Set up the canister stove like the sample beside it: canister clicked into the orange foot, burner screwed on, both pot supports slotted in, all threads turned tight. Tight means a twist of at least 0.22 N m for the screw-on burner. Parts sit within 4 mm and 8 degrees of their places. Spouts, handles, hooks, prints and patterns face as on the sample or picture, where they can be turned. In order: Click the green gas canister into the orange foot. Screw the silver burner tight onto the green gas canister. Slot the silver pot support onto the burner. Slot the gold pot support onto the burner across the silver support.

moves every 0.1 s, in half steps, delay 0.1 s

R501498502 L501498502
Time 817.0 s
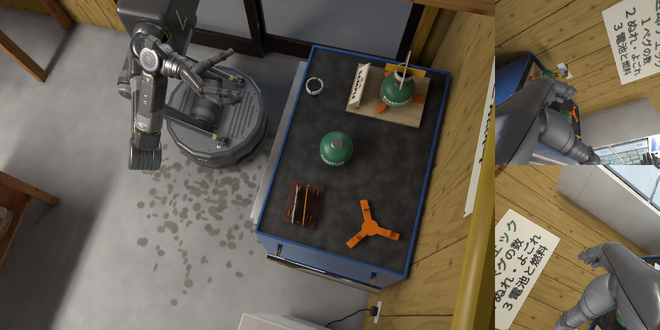C570 R457746388598489514515503401096t515488623i521606624m504606625r487607622l472604602e382808360 L490777489488483402403481515096t515512623i521394624m504394625r487393622l472396602e464842588

R499492503e513500502 L499492503
R498478504e536500506 L498480501e498492485
R497460502e553492510 L497462502e494482478
R498446501e560480515 L499448503e494470475
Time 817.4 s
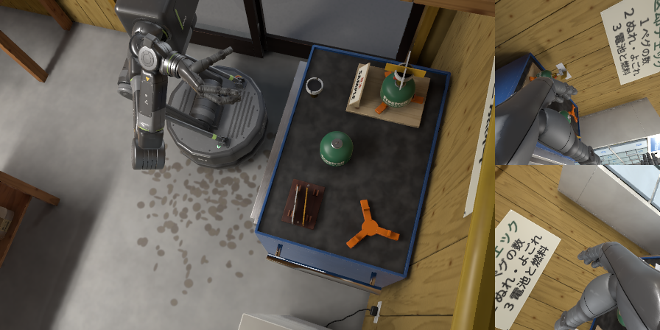C570 R456744388598489514515503401096t515488623i521606624m504606625r487607622l472604602e385808360 L490774489488483402403481515096t515512623i521394624m504394625r487393622l472396602e464841588

R501440502e562470518 L501438502e498458478
R502442503e556466520 L501442502500500500500e498458480
R502446503e549468519 L501448502e495458484
R502452503e546472522 L502454503e493462488
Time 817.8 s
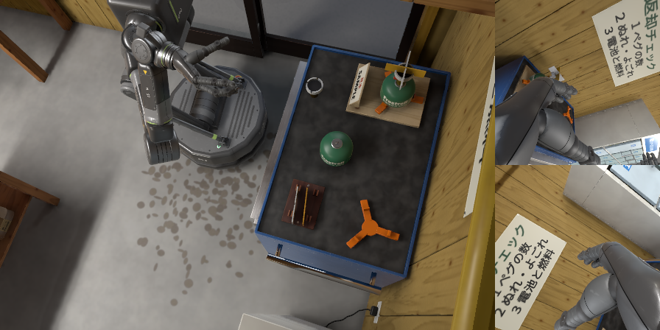C570 R456733388598489514515504401096t515488623i521606624m504606625r487607622l472604602e397803364 L490763489488483402403481515096t515512623i521394624m504394625r487393622l472396602e464833583

R501456502e548476525 L501456502e492466486
R503468501e547488528 L501468502e488474488
Re547500528 L501484502e489490490
R502494503
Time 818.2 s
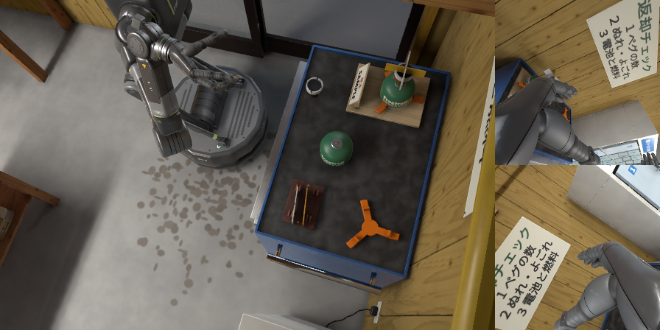C570 R457725388598489514515504401096t515488623i521606624m504606625r487607622l472604602e406798368 L490756489488483402403481515096t515512623i521394624m504394625r487393622l472396602e462827580

hold
hold
hold
hold
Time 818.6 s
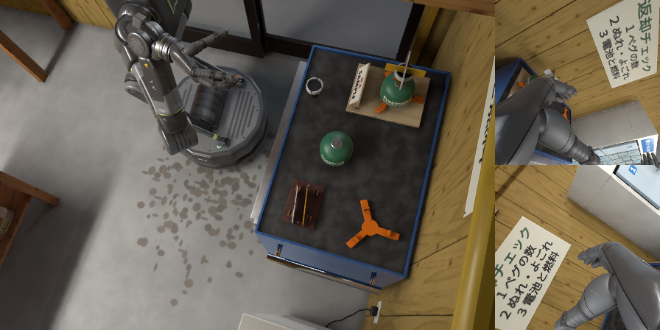C570 R457725388598489514515504401096t515488623i521606624m504606625r487607622l472604602e409799370 L491756489488483402403481515096t515512623i521394624m504394625r487393622l472396602e461827580

B501498499
B505493497
B510485493
B515476489
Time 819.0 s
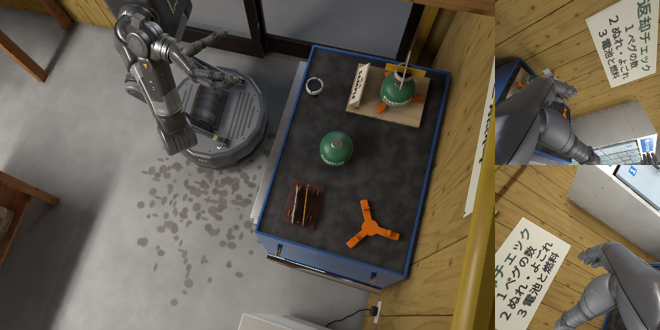C570 R457725387598489514514503401096t515488623i521606624m504606625r487607622l472604602e409799369 L491755488488482402403482515096t515512623i521394624m504394625r487393622l472396602e462827578

B519468486
B524460483
B527455480
B531449478
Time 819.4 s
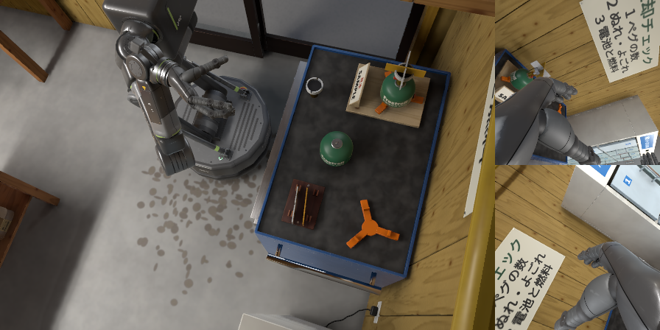C570 R457725367599489509510503401096t515488623i521606624m504606625r487607622l472604602e409799354 L495755466483483403404481520096t515512623i521394624m504394625r487393622l472396602e470827561

B532446476
B534443475
B535441474
B536440474
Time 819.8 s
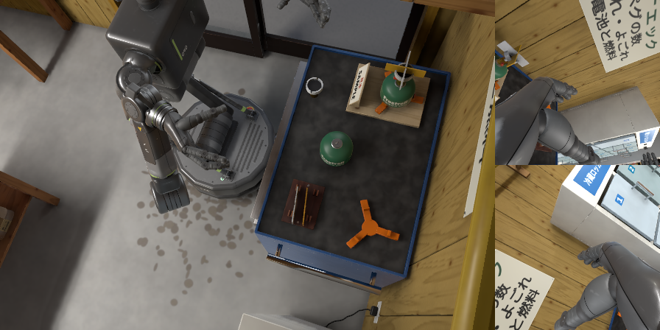C570 R456725335599489502502504400096t515488623i521606624m504606625r487607622l472604602e406799327 L501756432477483404405481527096t515512623i521394624m504394625r487393622l472396602e482827529

B536440473
B535442474
B533446476
B531449478
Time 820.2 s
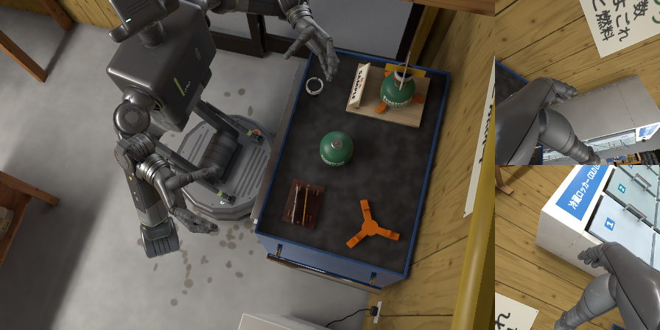C570 R452725301599489494495504400096t515488623i521606624m504606625r487607622l472604602e402799298 L504756393469483406408481534096t515512623i521394624m504394625r487393622l472396602e493827493

B528454480
B524461482
L499498505 B519468485
B515475489
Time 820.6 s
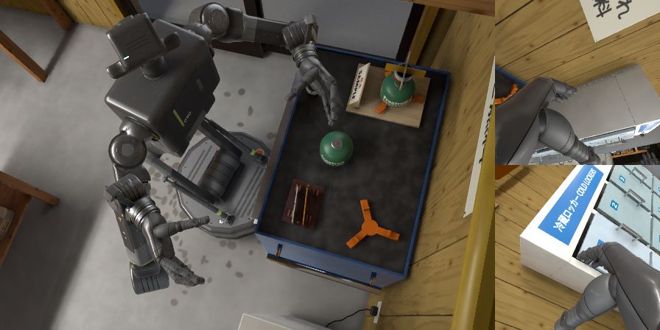C570 R446726277599489489489504401096t515488623i521606624m504606625r487607622l472604602e396799275 L505756366464483408410481539096t515512623i521394624m504394625r487393622l472396602e499827465

B510483493
B506492496
hold
hold
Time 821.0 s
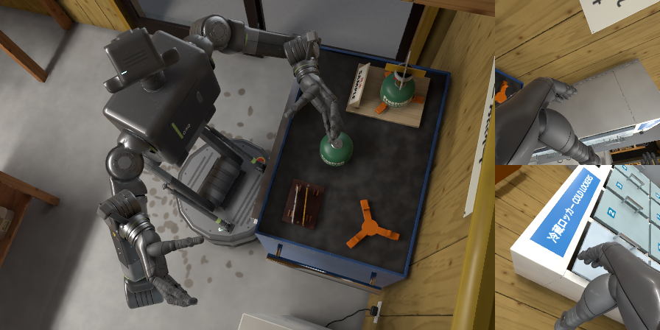C570 R444725269599489487487504401096t515488623i521606624m504606625r487607622l472604602e394798265 L504756357462483409411481541096t515512623i521394624m504394625r487393622l472396602e501827453

hold
hold
hold
hold
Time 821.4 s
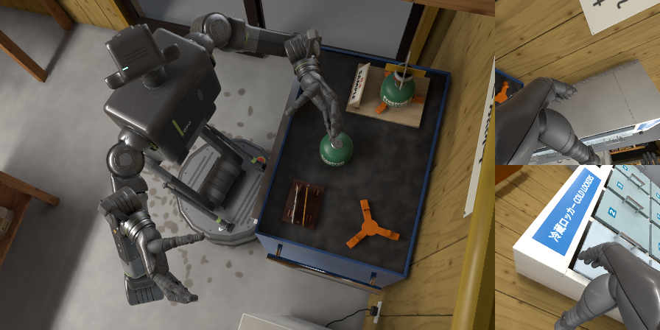C570 R445725270599489487487503401096t515488623i521606624m504606625r487607622l472604602e394799266 L504756358462483409411481541096t515512623i521394624m504394625r487393622l472396602e501827453

hold
R500498504
hold
hold
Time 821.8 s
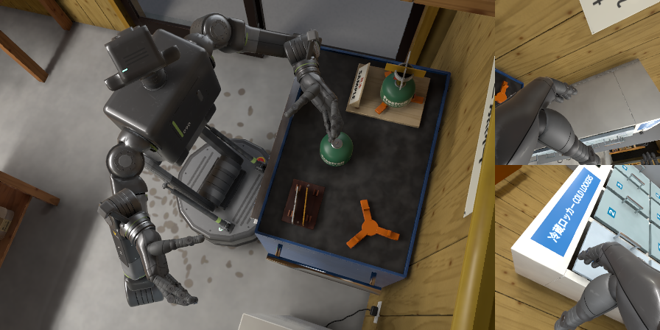C570 R445725269599489487487504401096t515488623i521606624m504606625r487607622l472604602e394799266 L504756357462483409411481541096t515512623i521394624m504394625r487393622l472396602e501827452

hold
hold
Li501500500r500511501l500502501
Li502500500m501500500r500542494l502524507
Li502500500m502500500r502563467l506554496
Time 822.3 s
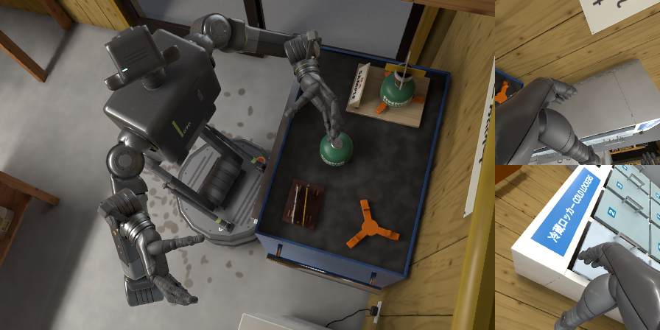C570 R445725269599489487487504401096t515488623i521606624m504606625r487607622l472604602e394799266 L504756357462483409411481541096t515512623i522395624m504394625r487402622l472398604e501827452

Lr503549448l507560468
Lr502521458l505537455
Ll501510466
hold
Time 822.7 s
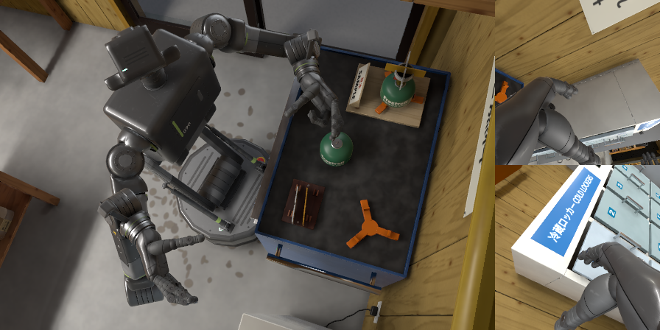C570 R445725269599489487487504401096t515488623i521606624m504606625r487607622l472604602e394799266 L504756357462483409411481541096t515512623i523394624m506394625r490460572l479463569e501827452

Lr500500498l500498495
Rt500499499i500502499 Lr500500498l500499497
Rt500492497i500509496m500505498r500502499 Lr500500498l501500498
Rt498485492i500516491m500513492r500510495l499505497 Lr500500498
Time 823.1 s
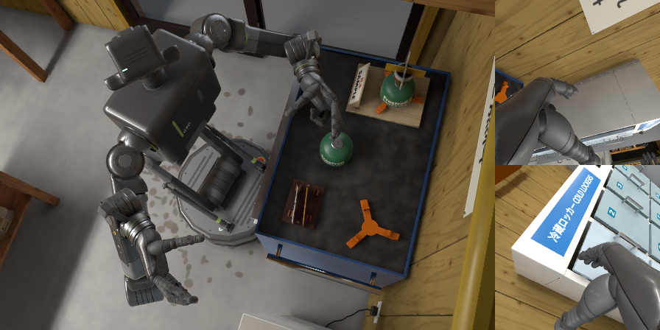C570 R445725269599489487487504401096t515487623i521606624m504607625r487607622l472604602e394799266 L504756357462483409411481541096t515512623i523394624m506394625r490460569l478461560e501827452

Rt499481487i500520486m500518487r500513492l499511492
Rt500484488i500518486m500517487r500520485l498517485
Rm500511491r500514488l499513488 Lr500499499
Rt501495495m500506495r500509492
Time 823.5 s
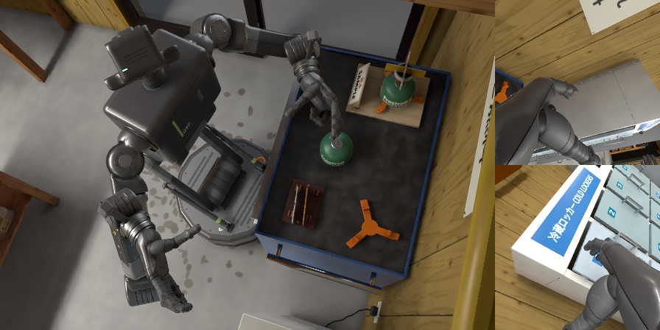C570 R445725269599489487487504401096t514467610i521627610m504627611r487625610l470618591e394799266 L504756357462483409411481541096t515512623i523394624m506394625r490460567l479461560e501827452

Rt501498497i500501498l499505495
Rt500501500i500498501m500500501r500501500l500501498
R505496516498496504500t500504503m500499500r500496504l501498502e488488496
R512492539495490508500t500508506i500494504m500497501r500495504e472466489
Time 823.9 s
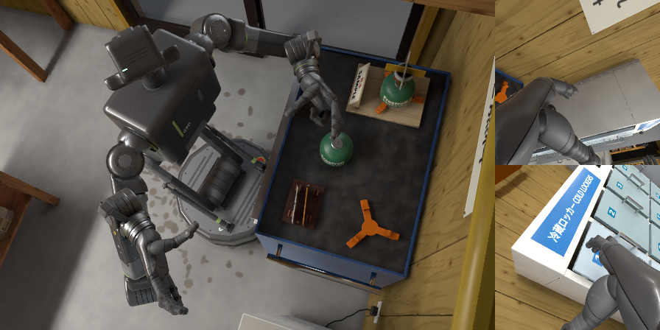C570 R445725270599489487487504401096t515464607i521629608m504630609r487630605l470622587e394799266 L504756357462483409411481541096t515512623i523394624m506394625r490460567l479461560e501827452

R522488568491480512500t500502502i500497502m500497503r500497502e463444485
R531486591490472518500t500504502i500497501m500499501r500499501e466424486
R537488604487468522500t500515508i500492504m500495502e475416489
R542492608488466523500t500501501i500501500m500499500e487416494
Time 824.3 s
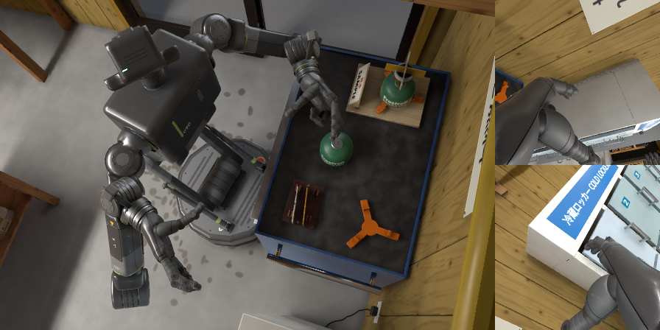C570 R450724283600498501501497400096t515470612i521624611m504627611r487626609l471619591e388790263 L504756357462483409411481541096t515512623i523394624m506394625r490460567l479461560e501827452

R547502605488466523500t500506504i500498502m500497502e503428501 Le500500500
R551512605488466523500t500491496i500504499m500500502e533446504
R554524601487466522500t500501501i500499501m500500501
R557532599487466522500t500493496i500502499
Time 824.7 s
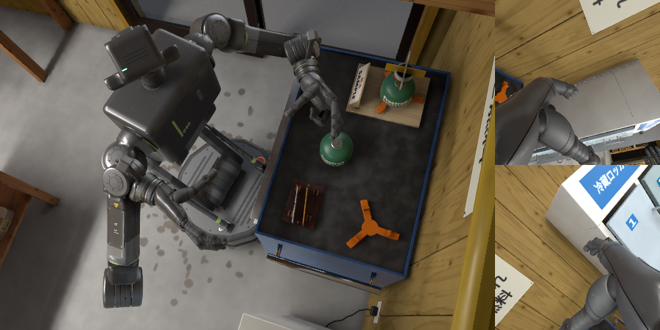C570 R458726304597514522523492403096t515473615i521623612m504624613r487626609l471619591e389775263 L504755357462483409411481541096t515512623i523394624m506394625r490460567l479461560e501827452

R560544592487468522500
R559552586489470521500
R557560580488472519500
R558568573490472518500
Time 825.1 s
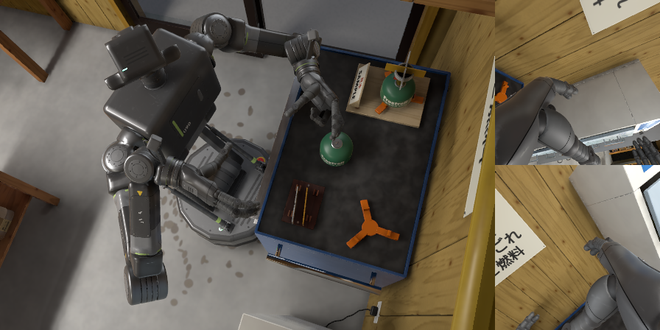C570 R470735322587530539544489411096t515469612i521624612m504625613r487626609l471619590e403773266 L505756357462483409411481541096t515512623i523394624m506394625r490460567l479461560e501827453

R558576565491474517500
R557580559490476515500e537538515
R556584555492478514500e533542515
R556588550492480514500e530548515
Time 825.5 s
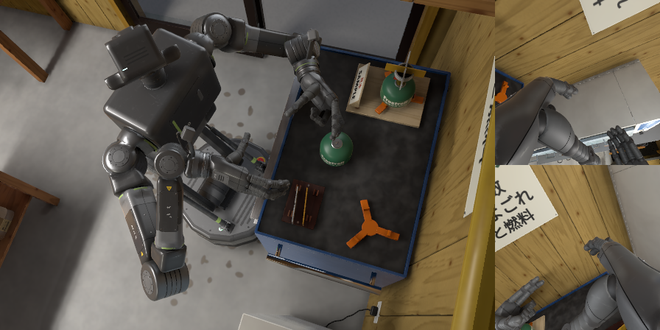C570 R481751335575542551560489421096t515469612i521624612m504625613r487626609l471619590e413780269 L505756357462483409411481541096t515512623i523394624m506394625r490460567l479461560e501827453

R555592544494482513500e530560519
R554594540493482511500e528568523
R553596538495484510500
R554596535495484510500
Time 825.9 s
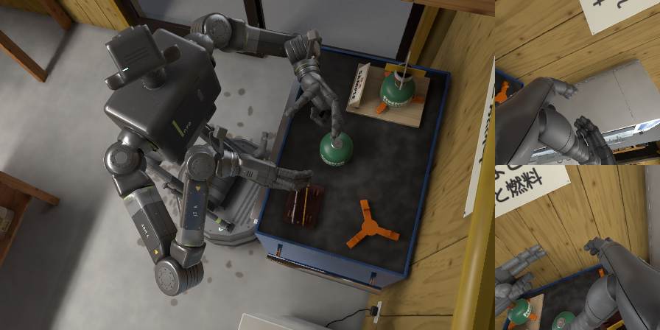C570 R492770344564550558570491429096t515469612i521624612m504625613r487626609l471619590e419791273 L505756358462483409411481541096t515512623i523394624m506394625r490460567l479461560e501827452

R552596536495484510500
R552598536493484511500
R551598535493484511500e512546523
R553596534495484510500e512540523
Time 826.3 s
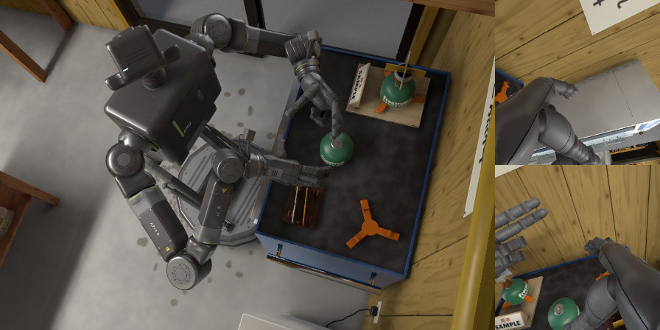C570 R502789351554557562578494438096t515469612i521624612m504625613r487626609l471619590e422803277 L505756357462483409411481541096t515512623i523394624m506394625r490460567l479461560e502827452

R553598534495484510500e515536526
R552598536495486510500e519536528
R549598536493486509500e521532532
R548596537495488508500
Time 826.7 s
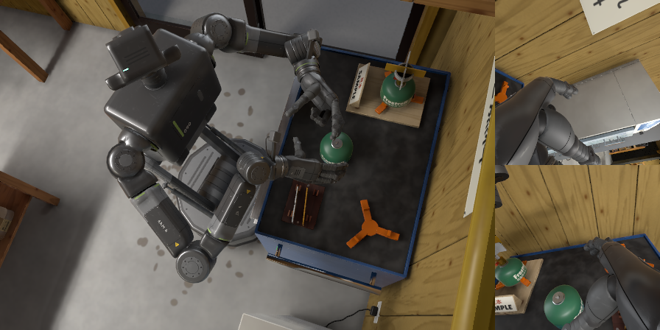C570 R512809358542563565585498447096t515469612i521624612m504625613r487626609l471619590e425810282 L505756357462483409411481541096t515512623i523394624m506394625r490460567l479461560e501827452

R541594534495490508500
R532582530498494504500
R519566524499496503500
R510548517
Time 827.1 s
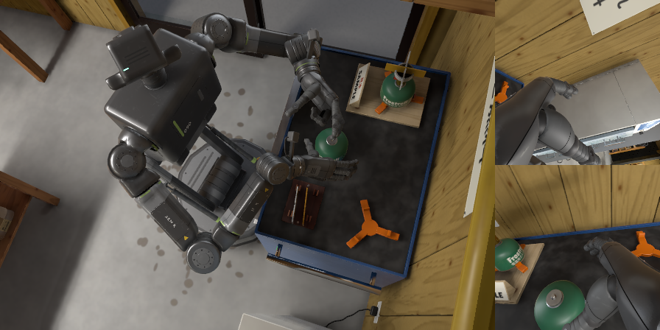C570 R520827365535567566588500453096t515469612i521624612m504625613r487626609l471619590e428817289 L505756358462483409411481541096t515512623i523394624m506394625r490460567l479461560e501827452

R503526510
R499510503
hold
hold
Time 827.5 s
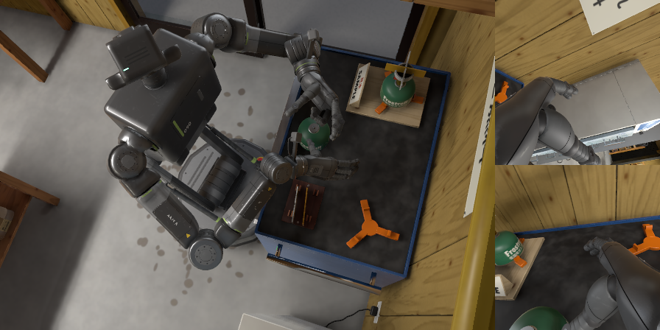C570 R521833367535567566588500453096t515469612i521624612m504625613r487626609l471619590e428821292 L505756358462483409411481541096t515512623i523394624m506394625r490460567l479461560e501827452

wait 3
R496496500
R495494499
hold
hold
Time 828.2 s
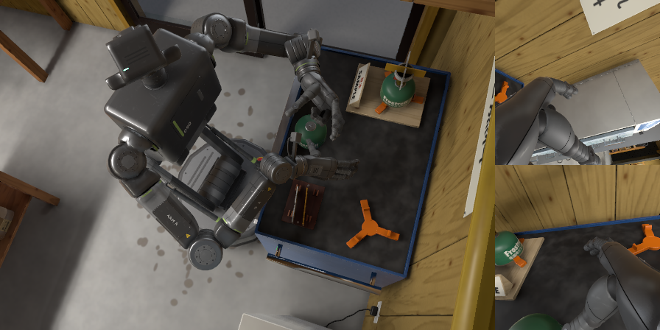C570 R521832367535567566588500453096t515469612i521624612m504625613r487626609l471619590e428821292 L505756358462483409411481541096t515512623i523394624m506394625r490460567l479461560e501827452

hold
R484490508e501494497
R466482518e498496497
R445472529499500498500e496500498
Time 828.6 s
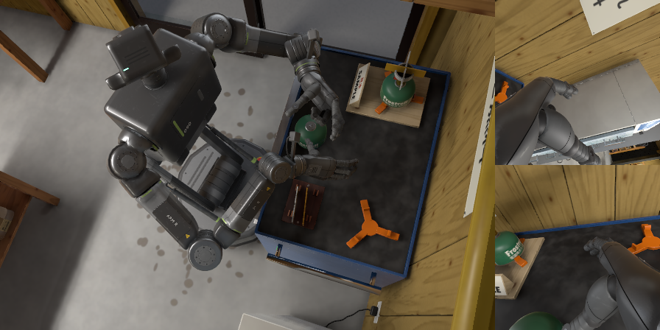C570 R519831367535567566588500453096t515469612i521624612m504625613r487626609l471619590e428820291 L505756358462483409411481541096t515512623i523394624m506394625r490460567l479461560e501827452

R432470539e498506501
R425474545e501508506
R429486549
R446506546
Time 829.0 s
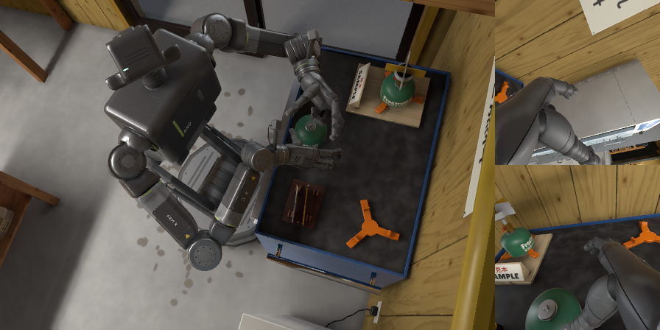C570 R507826375536567565588499453096t515469612i521624612m504625613r487626609l471619590e428821291 L505756358462483409411481541096t515512623i523394624m506394625r490460567l479461560e501827452

R467526538
R488532526
R496528516
hold
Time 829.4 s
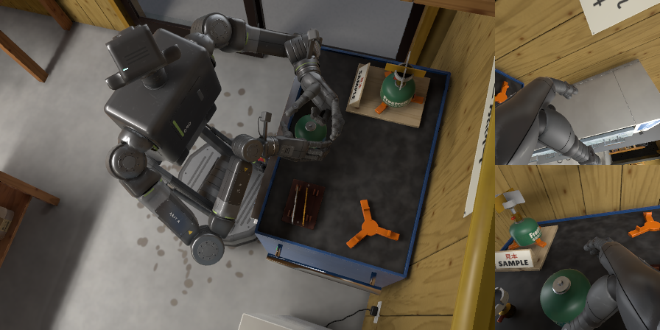C570 R501831382535567565588500453096t515469612i521624612m504625613r487626609l471619590e428826296 L505756358462483409411481541096t515512623i523394624m506394625r490460567l479461560e501827452

R498504501
hold
hold
R504518511t500506504i500495504m500495504r500494505l501494505
R512536523t500511507i500489508m500490508r500488508l501489509e505514520
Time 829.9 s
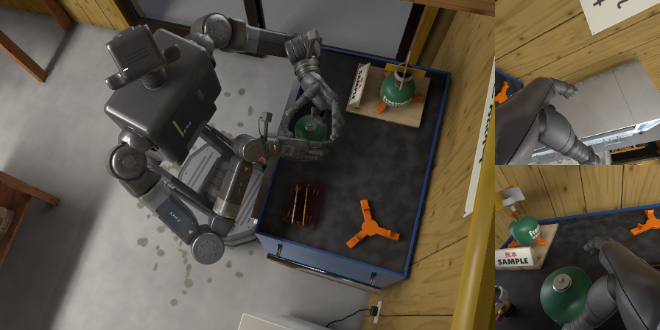C570 R501832382535567565588500453096t515469612i521624612m504625613r487626609l471619591e427827296 L505756358462483409411481541096t515512623i523394624m506394625r490460567l479461560e501827452

R513546529t500512507i500488509m500489509r500487509l500488509
R513538525i500488508m500488508r500488508l499490506
R509528518i500487506m500487505r500488505l499492505
R504514511t500503502i500485504m500486503r500487502l500495503
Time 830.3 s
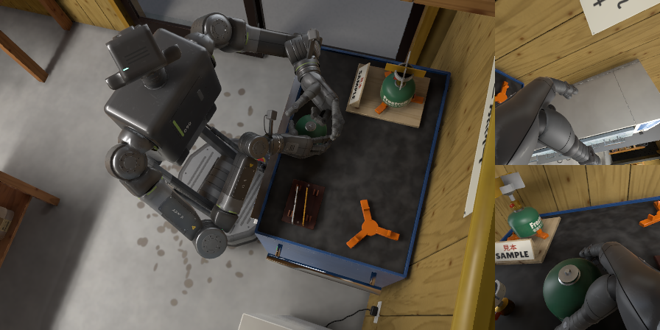C570 R505841387535567565588500453096t515481619i521610622m504611623r487610620l472600604e428831301 L505756358462482409411481541096t515512623i523394624m506394625r490460567l479461560e501827452

Rt500505503i500488502m500488501r500488501l500495502
Rt500507503i500505498m500489500r500494500
Rt500501500i500509498m500495500r500495500
Rt500518504i500489502r500498500
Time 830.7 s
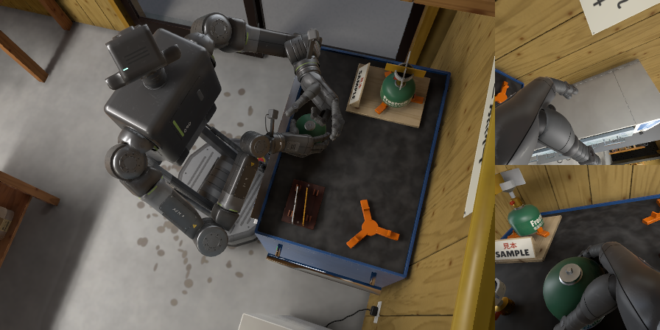C570 R505842388535567565588500453096t515483621i521603624m504599625r488598622l473591608e428832302 L505756358462483409411481541096t515512623i523394624m506394625r490460567l479461560e501827452

Rt500534505i499475503m500491500r500495501
Rt501547503i499470502m500487500r500493501
Ri499475501m500485500r500492501
Rt500543502m500484500
hold
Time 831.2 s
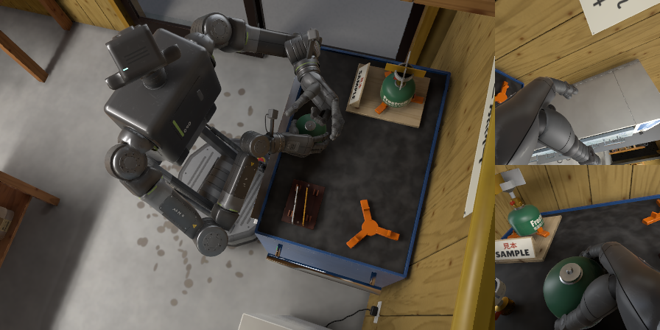C570 R505842388535567565588499453094t516489623i521598625m504599625r487597622l473590609e428832302 L505756358462483409411481541096t515512623i523394624m506394625r490460567l479461560e501827452

R499494498
R497480499
R498464497
R504440488e522468489
R511426472e523456479
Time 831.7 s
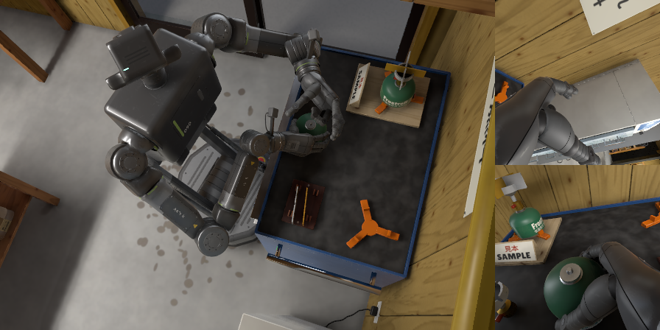C570 R505839388535567565588500453094t515489623i520598625m503599625r487597622l473590609e429831302 L505756358462483409411481541096t515512623i523394624m506394625r490460567l479461560e501827452

R527430444500500500500e511450463
R539448421e494454452
R547462404e484456447
R548466401e481458449
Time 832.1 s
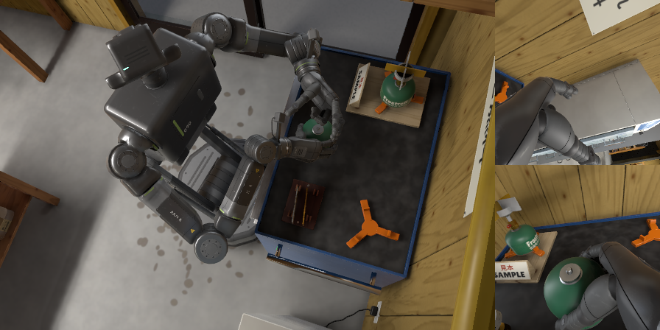C570 R511828377535567565588500453094t514489623i520598625m503599625r487597622l473591609e431823296 L505756358462483409411481541096t515512623i523394624m506394625r490460567l479461560e501827452

R548470401t500542502r502491501e482460455
R550474400e482460459
R550482400e484464465
R551486402e485468472
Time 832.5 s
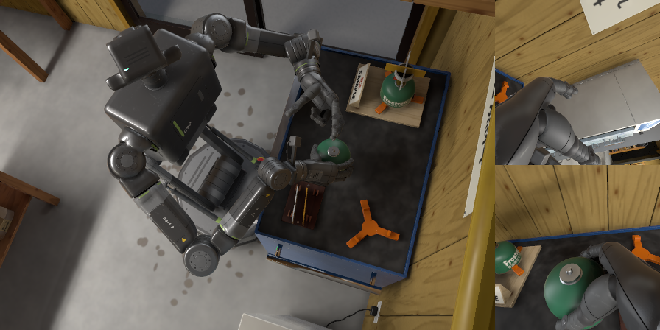C570 R522823358535567565588500453094t513489623i521598625m503599625r487597622l473591609e428815287 L505756358462483409411481541096t515512623i523394624m506394625r490460567l479461560e501827452

R550494400e489472478
R551498399e492476484
R550508400e498480489
R550512400e504482495
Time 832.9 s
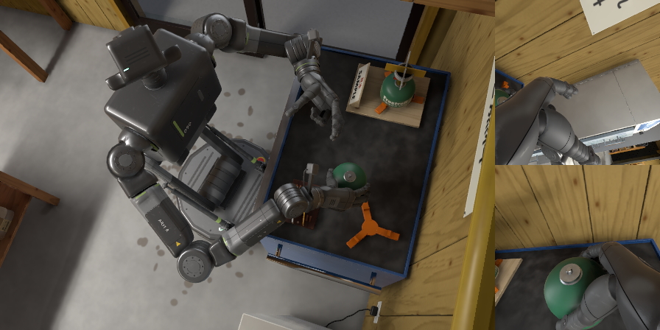C570 R532823339534567566588500453094t513489623i521598625m503599625r487597622l473591609e425809282 L505756358462483409411481541096t515512623i523394624m506394625r490460567l479461560e501827452

R549516403e510486501
R548516406e517490509
R543522416499500498500e520496514
R534526433t502541502r501492501e521500515
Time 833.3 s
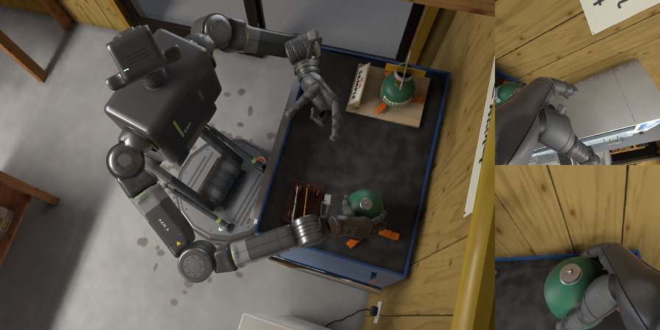C570 R543827320535567566588500453094t513489623i521598625m503599625r487597622l473591608e427806282 L505756357462483409411481541096t515512623i523394624m506394625r490460567l479461560e501827453

R520528460
R508524479
R500514493
hold
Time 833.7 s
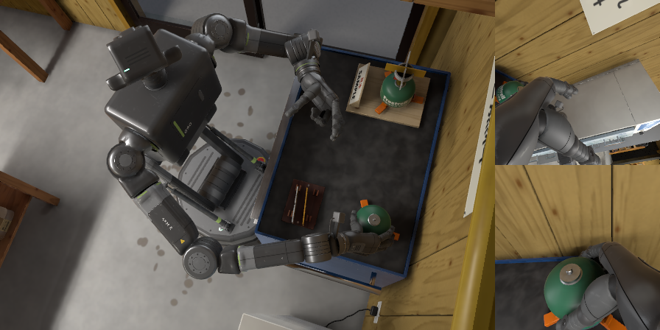C570 R547833312535567566589500454094t513489623i521598625m503599625r487597622l473591608e430807285 L505756357462483409411481541096t515512623i523394624m506394625r490460567l479461560e501827452

hold
R497494502
hold
R498500501502500499500 L498506508502502496500t500495501i500508501m500506500
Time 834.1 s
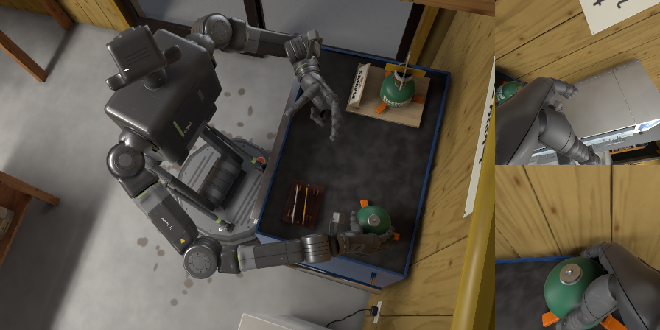C570 R547833312535567565588500453094t513489623i521598625m503599625r487597622l473591608e430808285 L505756358462483409411481541096t515512623i523394624m506394625r490460567l479461560e501827452

R500510500504498495500 L500520523507508491500t500489501m500511500
R500518500504498495500 L505536544510512485500t500492501i500507500m500511500
R498520501502500496500t503540503 L509550562514518480500t500494500i501505500m500505500
R497520502 L510558571516522476500t500496500i500503500r500500499
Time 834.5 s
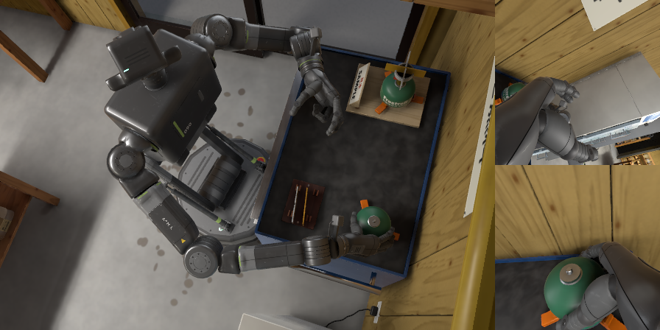C570 R547836312536565567589499454095t513489623i521598625m503599625r487598622l473592608e429810286 L505761363456490411412485545083t515503624i523404625m506405625r490460567l479461560e500827460

R497520502 L509560574517524474500t500487501i500506501m500505500r500500497l500499498e459500588
R497524499 L509560569518524473500t500499500i500501500m500501500r500500499l500499500e462504565
R497526499 L508560568518524473500t500503500i500499500r500500501e464506549
R496536500 L507562566518524473500l500500501e470506539
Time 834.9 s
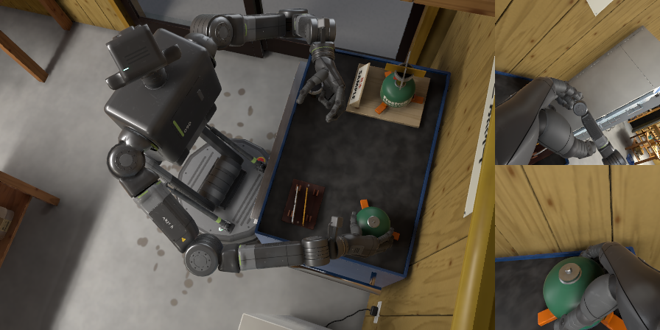C570 R547839312537564567589498454095t517489623i521598625m504598626r487597622l473592608e429812287 L507774377443508418418493557073t515496625i523408626m506407625r490460565l479461559e492827477

R497540502t497540502 L509562565518524473500e473504533
R497544502t498545501i499474501m500487499r500495500 L510560564518522473500e479502527
L513558564518522473500
R497536502 L514560562518524473500
